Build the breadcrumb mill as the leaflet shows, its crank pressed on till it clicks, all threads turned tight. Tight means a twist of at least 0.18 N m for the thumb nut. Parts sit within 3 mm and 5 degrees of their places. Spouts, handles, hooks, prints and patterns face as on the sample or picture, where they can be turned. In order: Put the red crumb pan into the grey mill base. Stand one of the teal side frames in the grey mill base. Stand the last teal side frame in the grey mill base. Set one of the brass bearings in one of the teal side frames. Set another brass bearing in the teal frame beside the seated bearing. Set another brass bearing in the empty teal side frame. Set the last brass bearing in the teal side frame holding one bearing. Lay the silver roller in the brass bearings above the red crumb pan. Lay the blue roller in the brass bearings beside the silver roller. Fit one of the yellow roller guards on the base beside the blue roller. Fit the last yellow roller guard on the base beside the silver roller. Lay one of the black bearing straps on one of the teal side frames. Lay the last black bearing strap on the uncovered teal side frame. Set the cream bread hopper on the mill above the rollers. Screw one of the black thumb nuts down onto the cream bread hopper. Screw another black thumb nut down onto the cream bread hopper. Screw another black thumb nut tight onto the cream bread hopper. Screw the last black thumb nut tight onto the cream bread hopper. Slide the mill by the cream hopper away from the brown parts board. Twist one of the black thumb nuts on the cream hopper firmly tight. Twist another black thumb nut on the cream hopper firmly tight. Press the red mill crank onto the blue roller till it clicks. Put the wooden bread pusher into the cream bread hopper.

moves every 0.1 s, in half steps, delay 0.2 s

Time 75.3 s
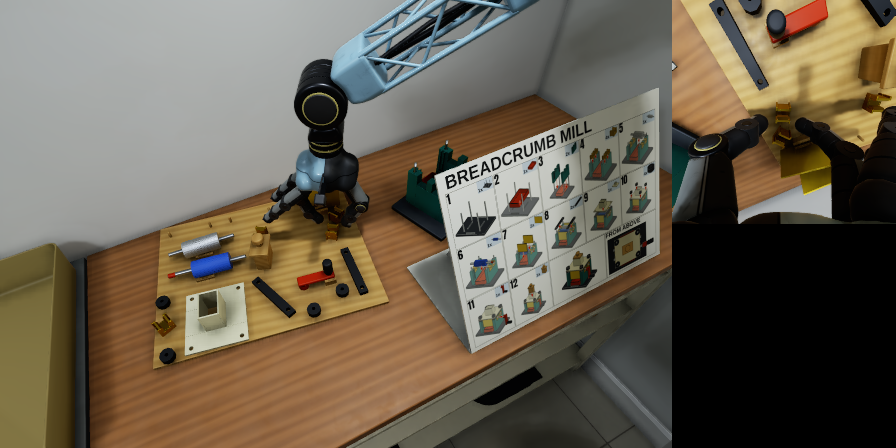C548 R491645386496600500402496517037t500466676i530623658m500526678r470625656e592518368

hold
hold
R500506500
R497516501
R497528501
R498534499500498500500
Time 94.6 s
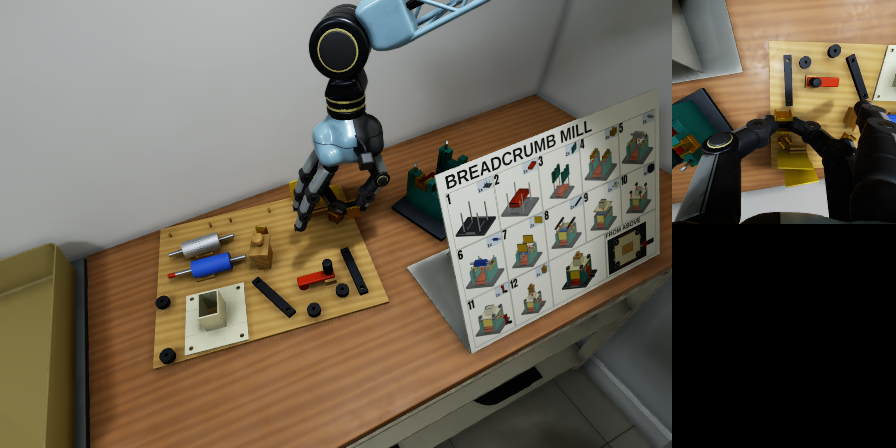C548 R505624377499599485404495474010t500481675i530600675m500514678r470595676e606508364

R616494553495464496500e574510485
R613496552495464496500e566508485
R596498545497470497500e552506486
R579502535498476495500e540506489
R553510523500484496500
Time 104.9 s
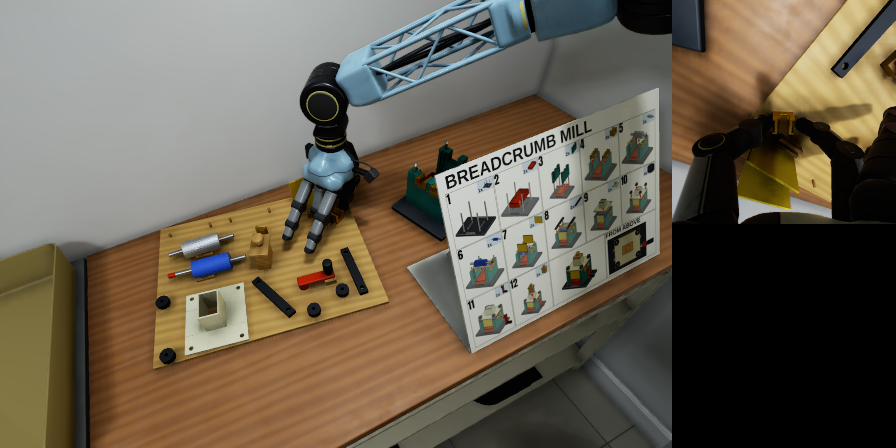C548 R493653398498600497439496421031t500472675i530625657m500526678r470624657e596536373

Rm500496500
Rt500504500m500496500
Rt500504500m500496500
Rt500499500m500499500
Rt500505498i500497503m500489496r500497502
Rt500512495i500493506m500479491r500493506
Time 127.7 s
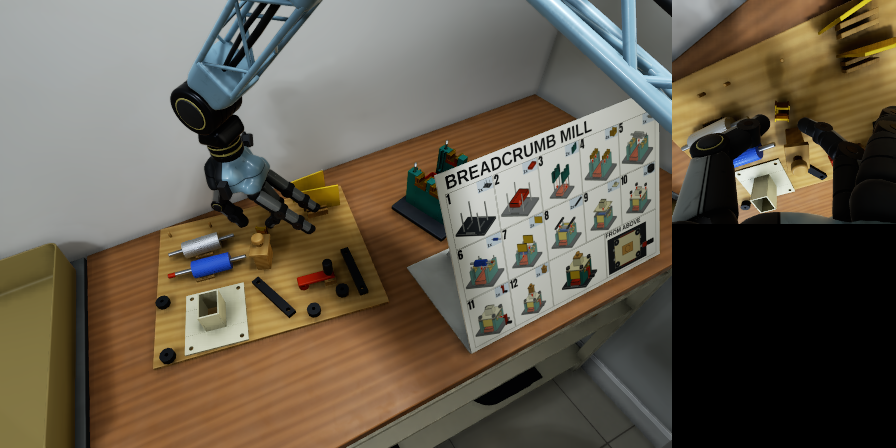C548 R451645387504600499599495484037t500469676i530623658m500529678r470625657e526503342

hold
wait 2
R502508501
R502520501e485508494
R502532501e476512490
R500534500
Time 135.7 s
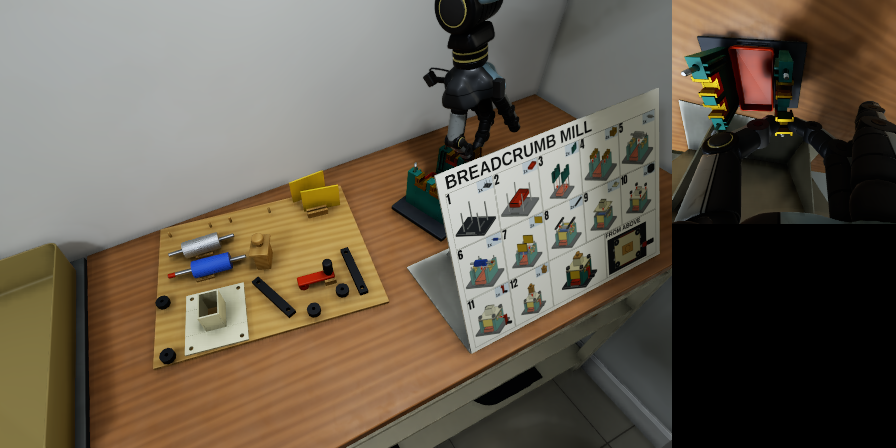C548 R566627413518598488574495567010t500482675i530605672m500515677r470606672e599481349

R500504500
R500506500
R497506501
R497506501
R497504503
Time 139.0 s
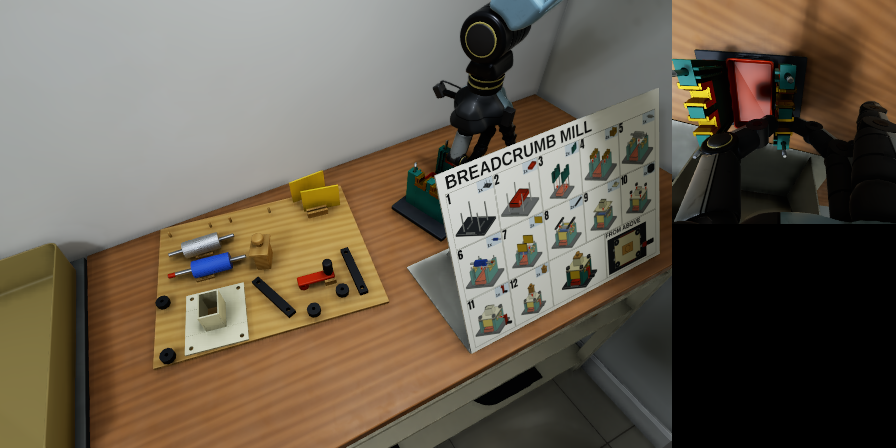C548 R567635413505600505574493567014t500480675i530605672m500517677r470606672e604478346

Rt500495500i500502499m500504500r500501499
Rt500490500i500508494m500511500r500510493
Rt500488500i500510493m500512501r500514489
Rt500493501i500515488m500508501r500515489
Rt500498501i500511491m500502501r500510491
Ri500510492r500507494
Rt500501500
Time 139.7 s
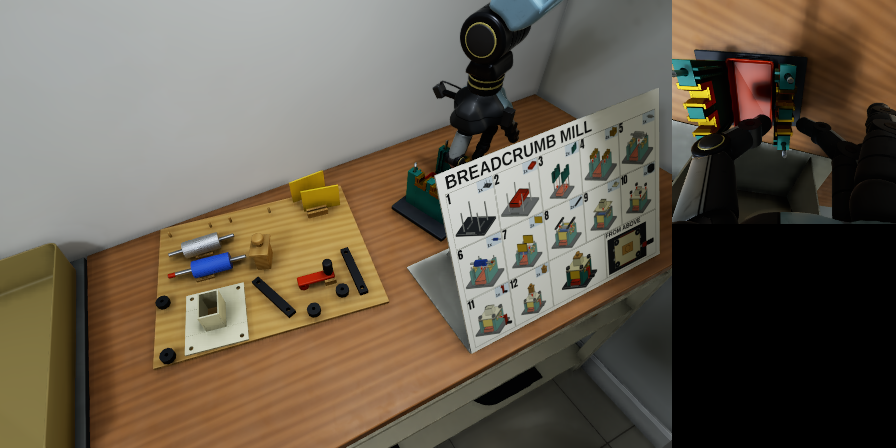C548 R567635413505600505574493567036t500469676i530616664m500528678r470619662e604478346

Ri500504497
hold
hold
R500494500
R500486500
R501478498
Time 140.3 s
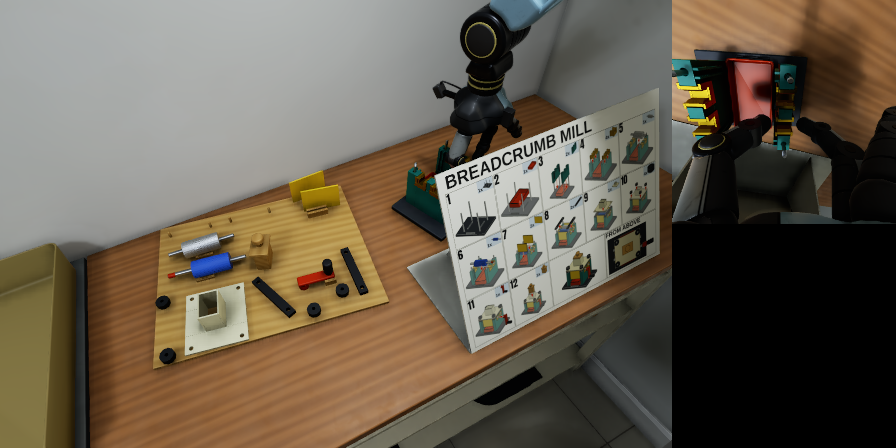C548 R567635413505600505574493567034t500470676i530624657m500528678r470624657e604478346

R501470498
R500470500
R500478500
R499488502
hold
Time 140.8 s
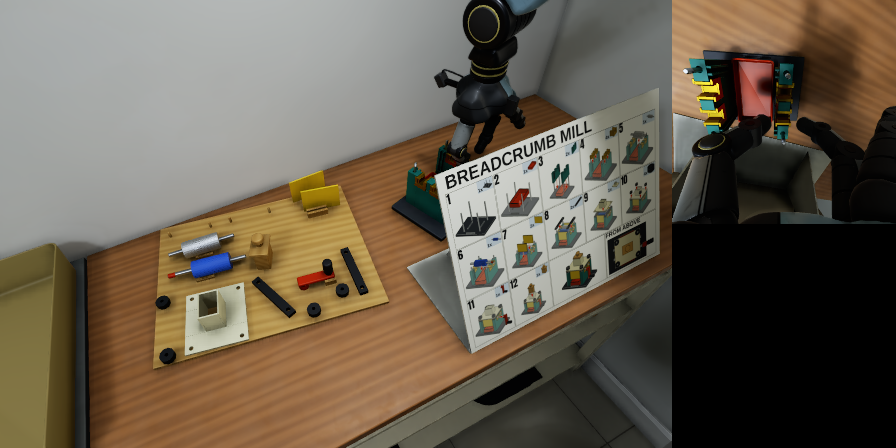C548 R567629412505600505574493567034t500470676i530624657m500528678r470624657e604474343

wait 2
Rt500498501i500499501m500502501r500499501
Rt500484505i500492506m500516504r500492506
Rt500461506i500480514m500538505r500480514
Rt500447501i500477515m500548501r500472518
Rt500451496i500474514m500544496r500474515
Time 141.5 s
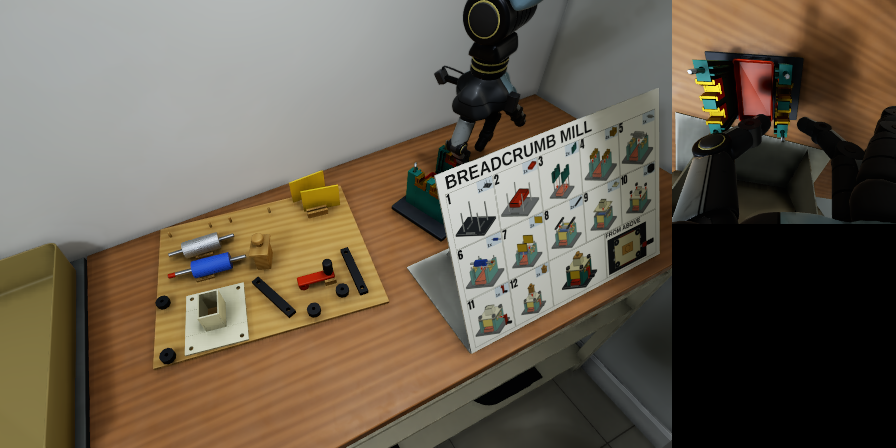C548 R567628413505600505574493567040t500468677i530622659m500531680r470622659e605474343

Rt500467494m500527495
Rm500517496
Rt500492497m500508498
Rt500497499i500499501
R500494500t500502499i500496500m500497499r500496500
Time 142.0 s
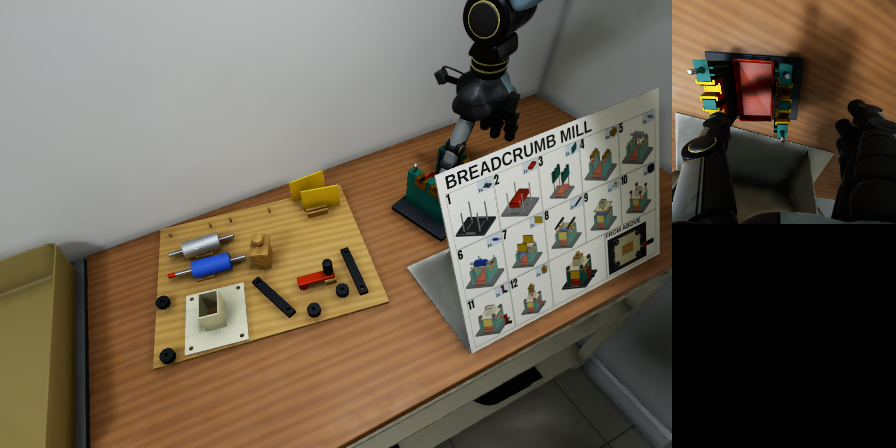C548 R567628413505600505574493567152t500409677i530591678m500588679r470591678e605474343

R500484500t500506499i500492500m500493500r500493500
R495470498500498500500t500509499i500490500m500490500r500491500e506486487
R483452495500496500500t500510499i500490500m500490500r500490500e503478477
R460444491500492500500t500509500i500490500m500489500r500490500e494476478
R428450484497484501500t500508500i500489500m500489500r500489500
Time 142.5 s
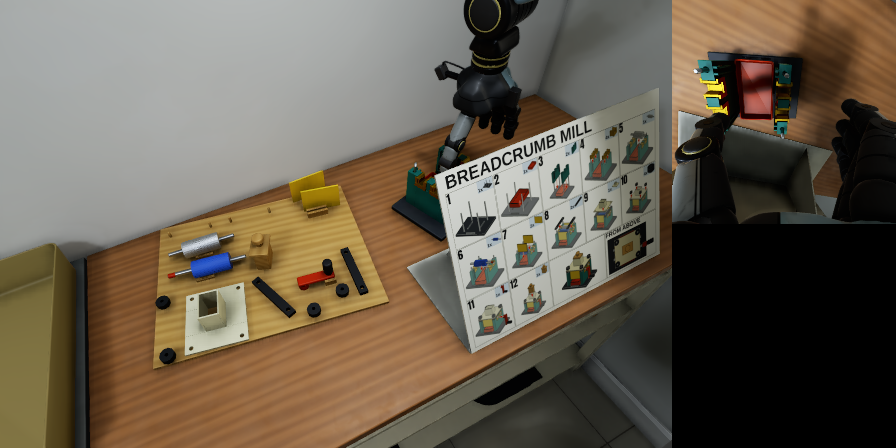C548 R566625412505600505574493567146t500414676i530583678m500583678r470584678e605472341

R400470480497476501500t500507500i500489500m500489500r500489500
R383492477497472501500t500506500i500489500m500489500r500489500e456508511
R374506473497472503500t500507500i500489500m500489500r500489500e453520523
R374516473497472503500t500508500i500488500m500489500r500489500e448528528
R373520475497472503500t500508499i500488500m500489500r500489500e445534530
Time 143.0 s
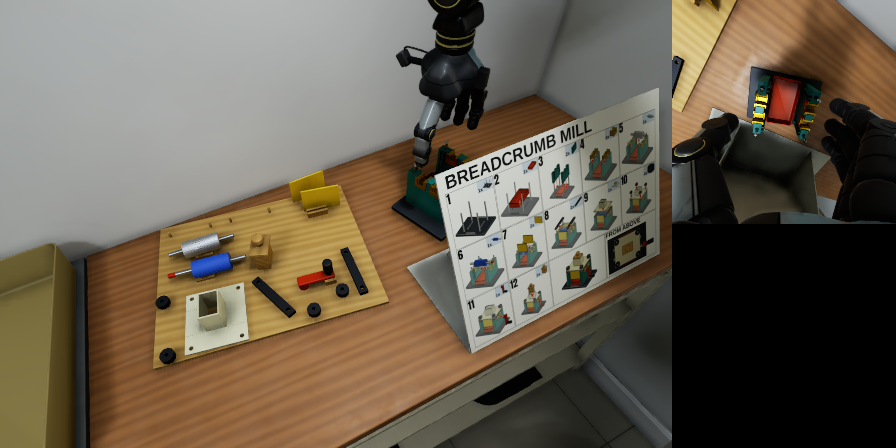C548 R542615407503600504559495580115t500426676i530565678m500564678r470566678e596470340

R374522473497470503500t500509499i500488500m500489500r500488500e442538531
R374522473497470503500t500509500i500488500m500488500r500488500e439540530
R374522473497472501500t500510500i500488500m500488500r500488500e435542528
R372520472497472501500t500511500i500488500m500488500r500489500e432546525
R372520472497472503500t500511500i500488500m500488500r500489500e429548523
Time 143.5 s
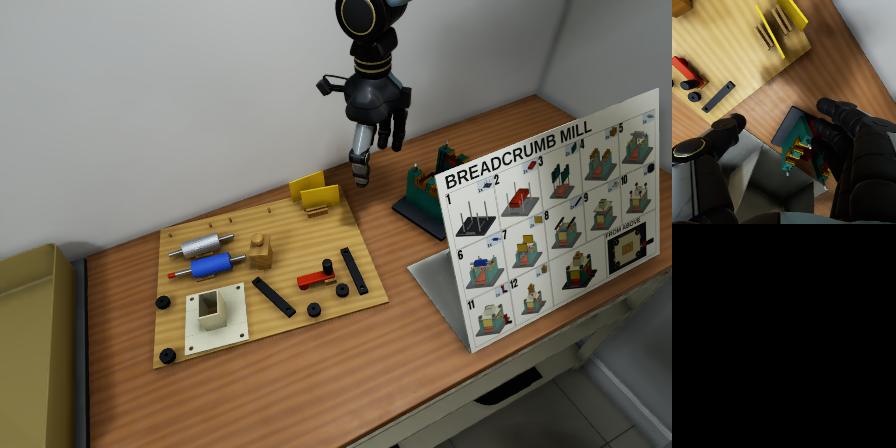C548 R511620401500600501538499593090t500437676i530549678m500550678r470551678e583478347

R376522474497472503500t500510500i500495500m500495500r500490500e428552521
R374522473497470501500t500510500i500495500m500495500r500495500e424558519
R374522473497470501500t500511500i500497500m500497500r500496500
R374520473497472501500t500512500
R374520473497472501500t500501500e413566503
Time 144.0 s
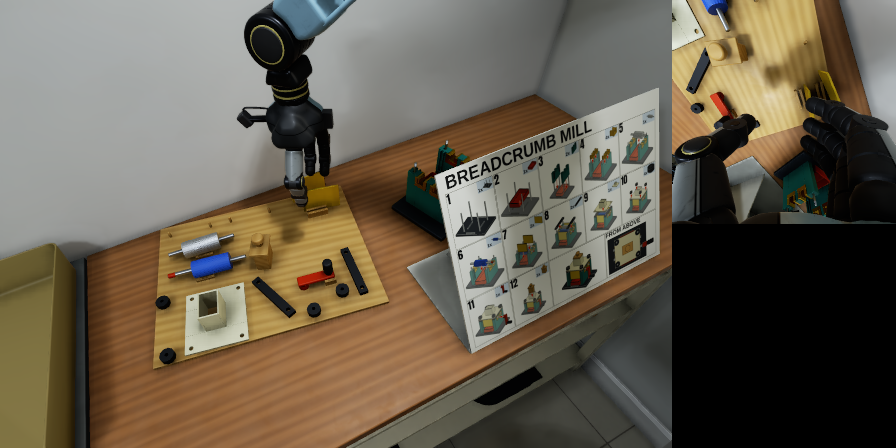C548 R477626394500600498511502599063t500451676i530536678m500537678r470536678e563492353

R374522473497472501500t500506499i500496499m500495499r500495499e412574501
R376524474497472501500t500502500i500499500m500499500r500499500e409576493
R378526475497472501500t500505500e406580485
R389530475497474501500t500501500m500501500r500501500
R408536481500478500500t500508498i500497499m500497499r500497499
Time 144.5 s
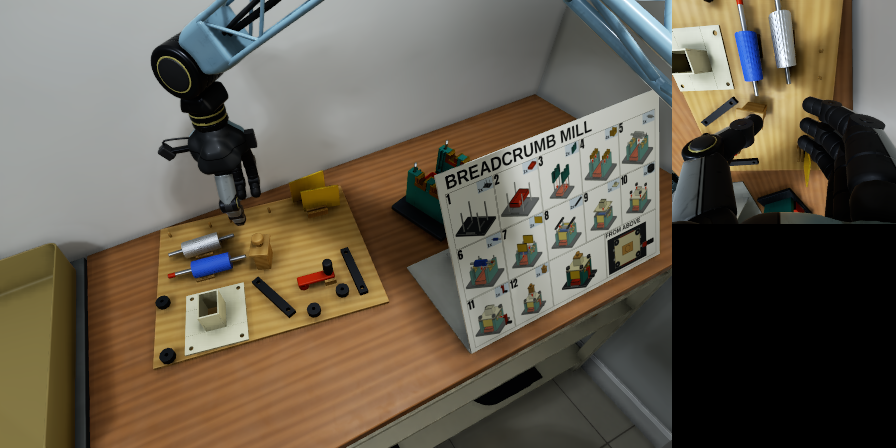C548 R439632386502600494482507598049t500460676i530532678m500532678r470532678e533516352

R434536486500484500500t500503500i500501500m500501500r500501500
R462534492r500501500
R483530499501496503500
R495522502
R500514500
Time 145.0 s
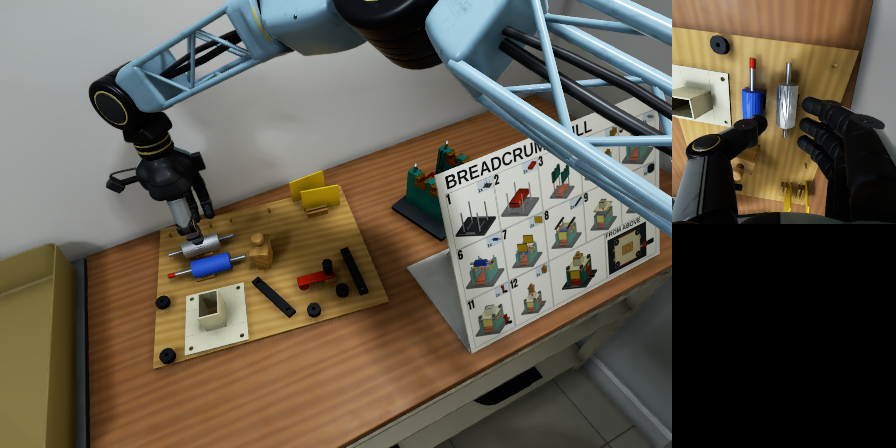C548 R420641382503600492467509594045t500465676i530533678m500533678r470533678e518531347

hold
hold
hold
hold
hold
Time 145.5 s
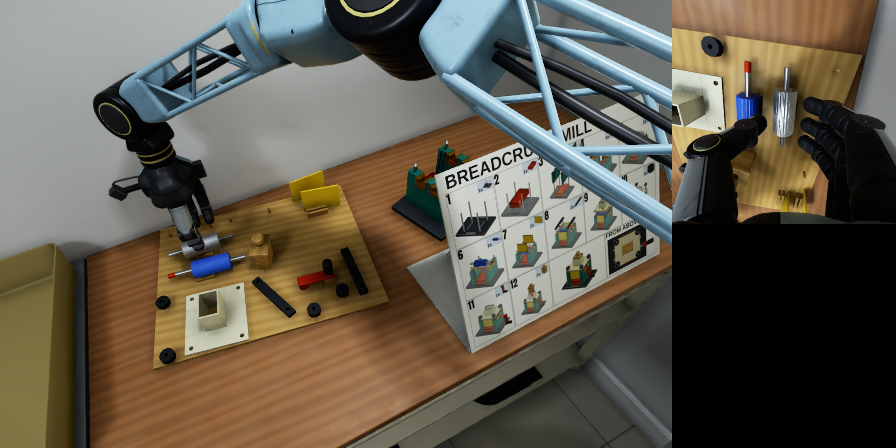C548 R420644382503600493466508594046t500464676i530533678m500533678r470533678e518532347

R499508502
R497520503498502499500
R497532503
R497536501
R500528500e495522502
R500516500e499512502
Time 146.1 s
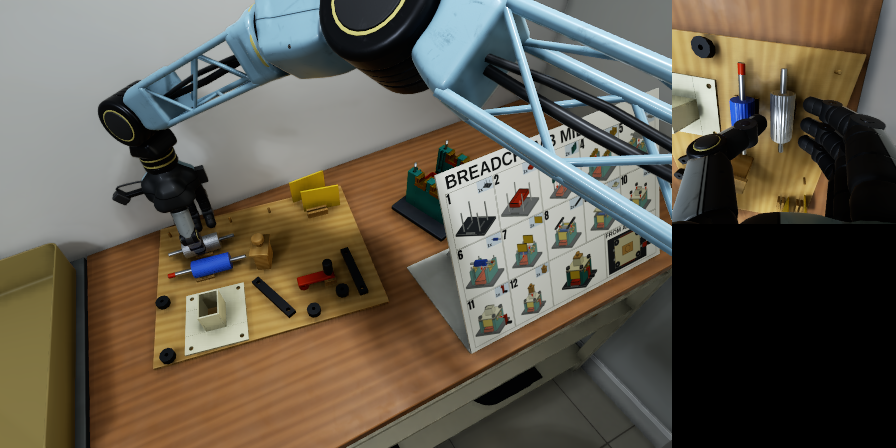C548 R419649382503600492467509594046t500464676i530533678m500533678r470533678e517535347

R502508501e501506503
Re501504503
hold
R501500498
Rt500502500i500498500m500498500r500499500
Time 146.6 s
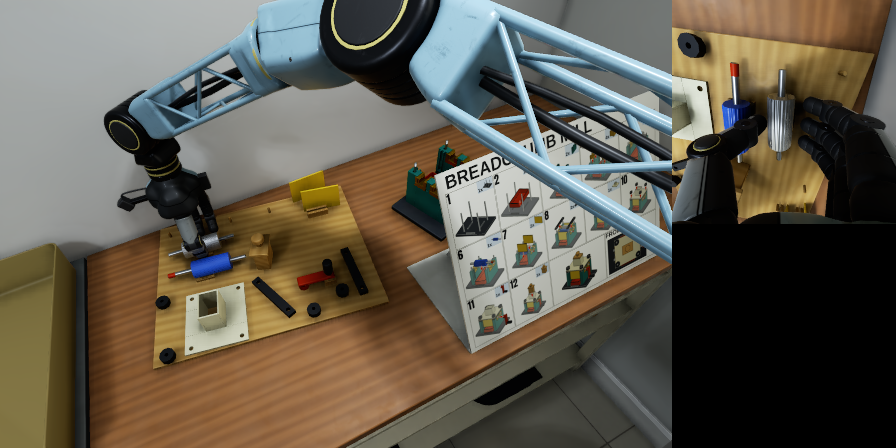C548 R419652382503600492467509594046t500464676i530533678m500533678r470533678e516539347

Rt500505500i500495500m500495500r500495500
Rm500495500
Rt500505500i500495500m500495500r500495500
Rt500499500i500495500m500495500r500495500
Ri500495500m500495500r500495500
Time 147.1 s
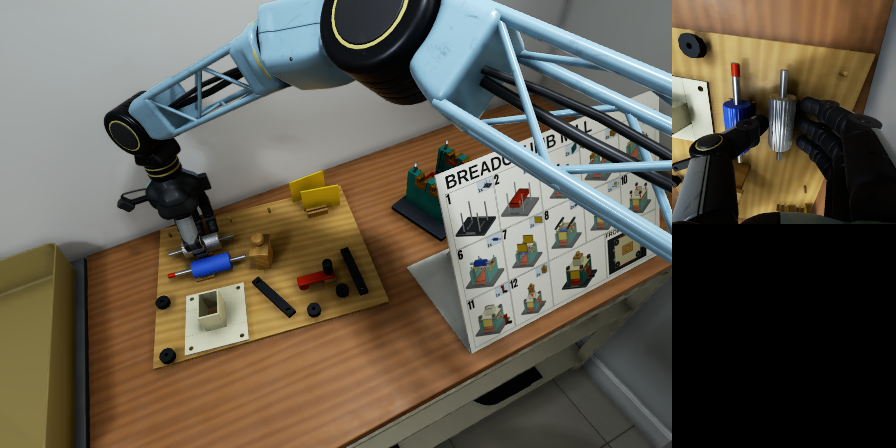C548 R419652382503600492467509594038t500468676i530529678m500529678r470529678e516539347

Ri500495500m500495500r500495500
Ri500499500m500495500r500495500
R500502500i500501500m500495500r500495500
Rm500499500r500495500
Rr500495500
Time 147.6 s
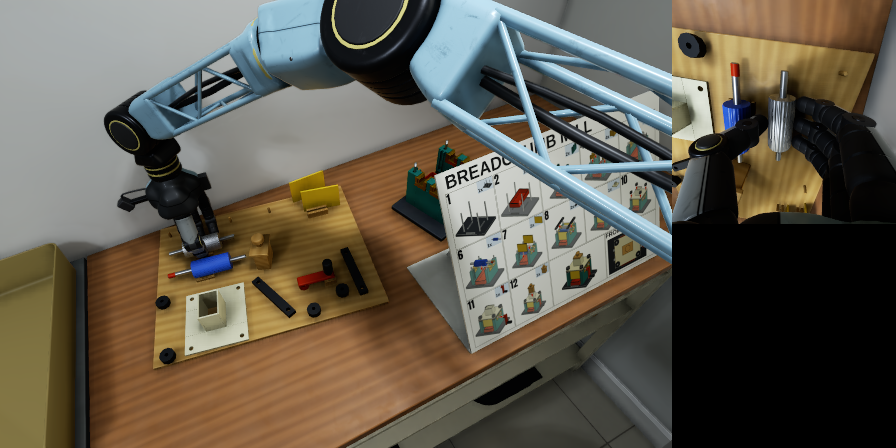C548 R419652382503600492467509594034t500466676i530524678m500523678r470522678e516539347

Rt500506498i500497499m500497499r500499499
Rt500515496i500492498m500492497r500495498
Rt500524492i500487496m500488496r500491496
Rt500524492m500487496r500489496
Rt500524492i500488497m500486496r500488496
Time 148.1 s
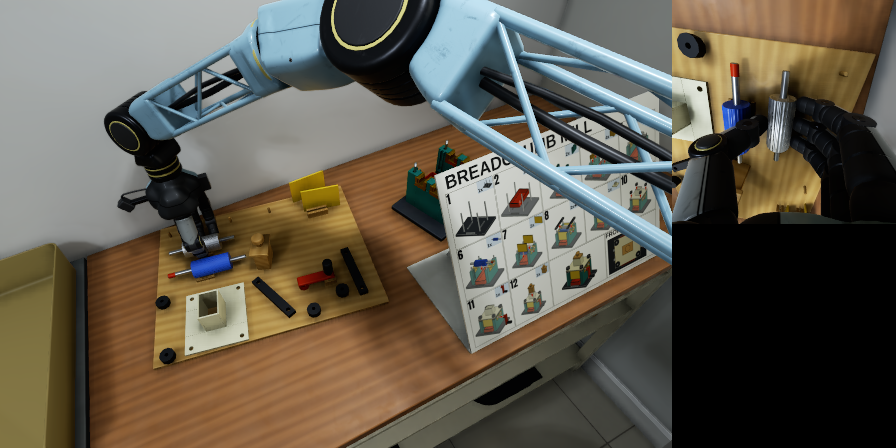C548 R419653382503600492467509594031t500467675i530523678m500521678r470520678e516539347

Ri500488496
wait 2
R500488500
R504476502500502500500
R516458503502510501500
R533446506504518500500
R562444514506536501500
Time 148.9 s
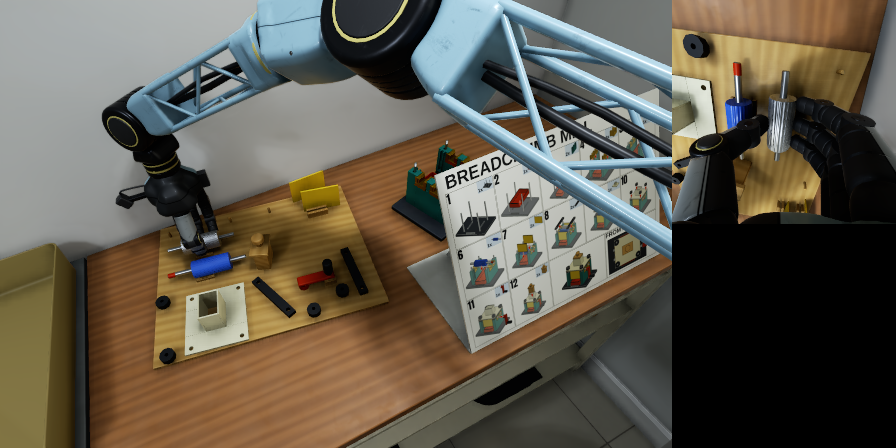C548 R420650382503600492469508595030t500468675i530523678m500521678r470520678e517537348

R590454520510552502500e576400521
R610464524511562500500
R614470524512564499500
R612472523511566496500
R612474523511568494500e542418479
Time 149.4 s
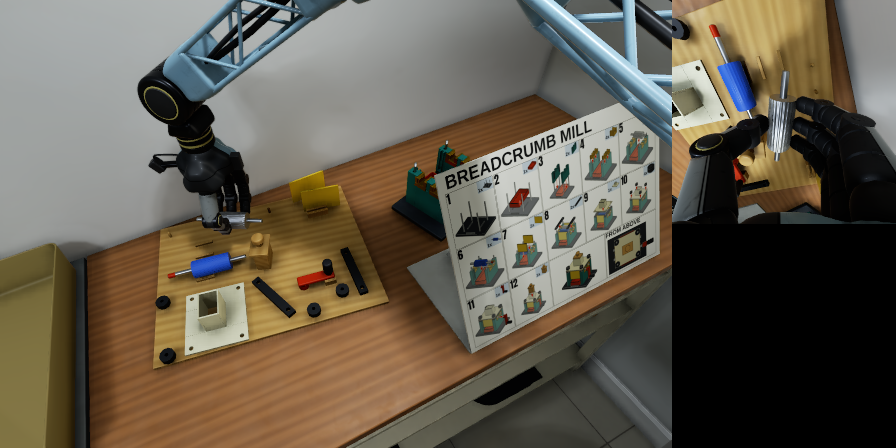C548 R441638387500600500511500599029t500468675i530523678m500521678r470520678e532513351

R613474526510568491500e536430479
R612474528510566491500e527438475
R611472527509566491500e522446475
R613472526507568488500e519454478
R612474528506568487500e517464481
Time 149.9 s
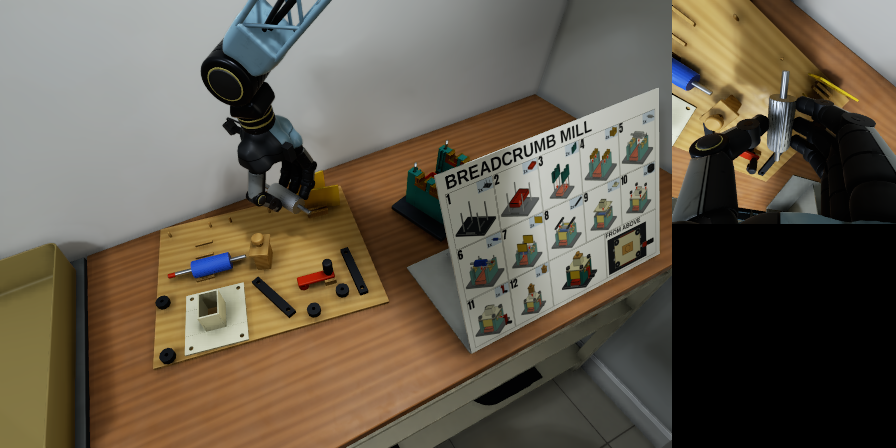C548 R475631394510599509571487569029t500468675i530523678m500521678r470520678e545488344

R611474527504566486500e517472486
R612474528502566486500e518480493
R612472530502566486500e521486498
R612474530500566485500e524494506
R612474530498566484500e527500512
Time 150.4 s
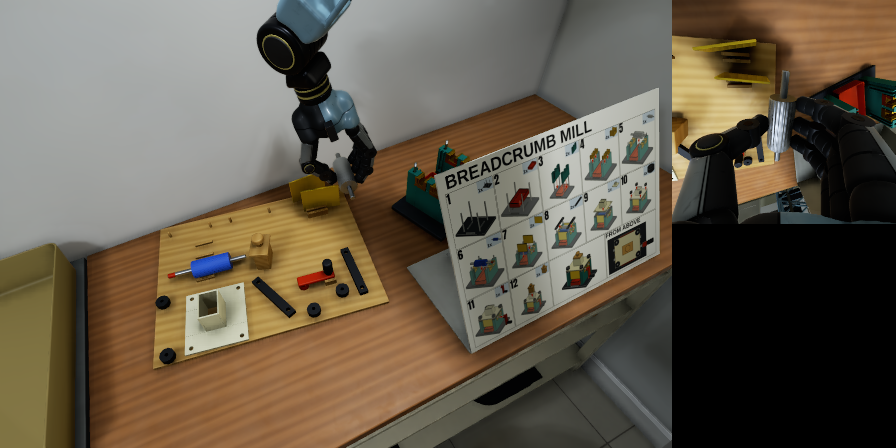C548 R503625401524597503595476519029t500468675i530523678m500521678r470520678e550481341

R613476530496568485500e529506517
R613478530495566487500e534510522
R609484531494564489500e537516525
R602494527492558488500e537524530
R582516523493546490500
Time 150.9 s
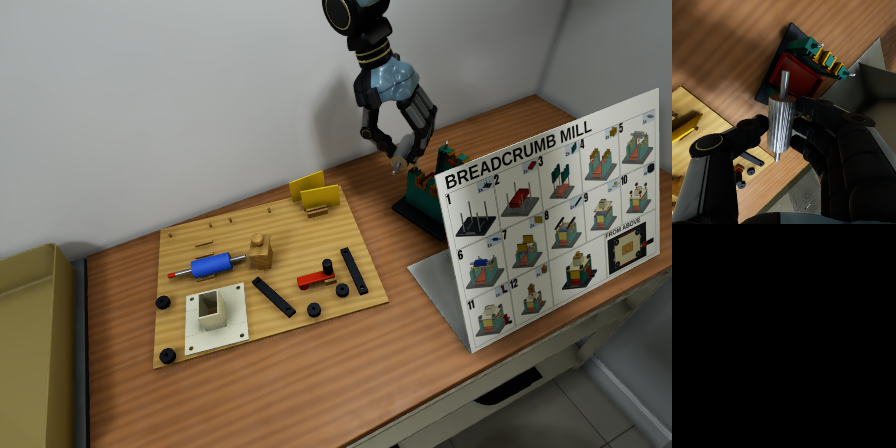C548 R534618408531593483585464461029t500468675i530523678m500521678r470520678e559480344

R561538516494534493500
R534546508497520497500
R514544504499508497500
R502530501
R498518499
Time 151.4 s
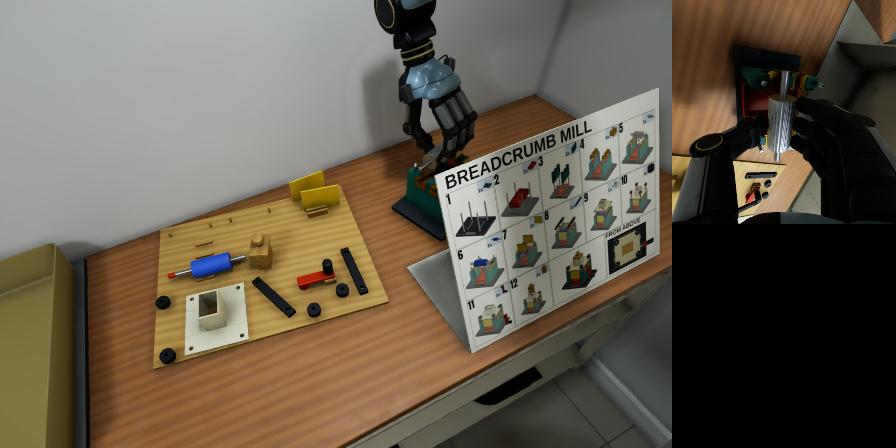C548 R550626412528590468565457437029t500468675i530523678m500521678r470520678e565489352

R500506500e492502499
Re493498497
hold
hold
hold
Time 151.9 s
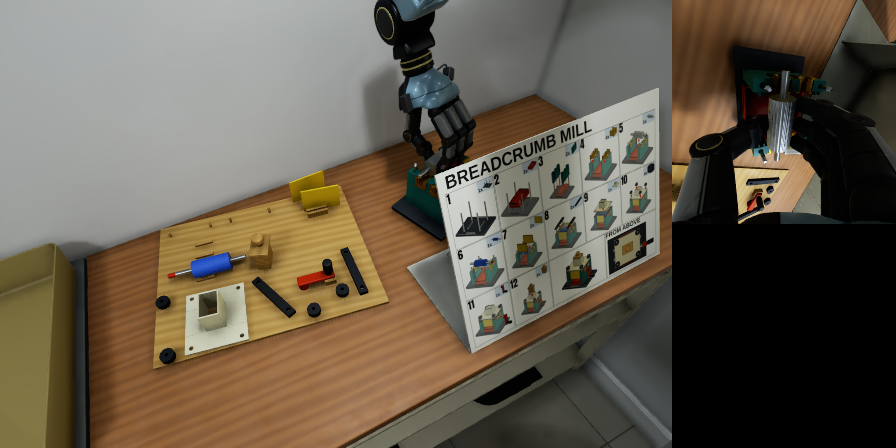C548 R551630412529590468565457437029t500468675i530523678m500521678r470520678e564492353

hold
hold
R499498497
R501500494502502501500
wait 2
R500502500
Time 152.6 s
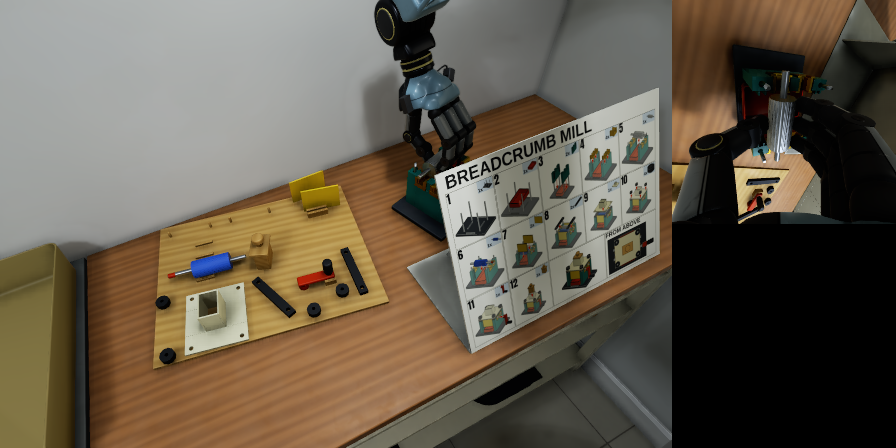C548 R551630411529590468564457436029t500468675i530523678m500521678r470520678e564491353

R500506500
R500510500
R500510500
R500510500
R500510500
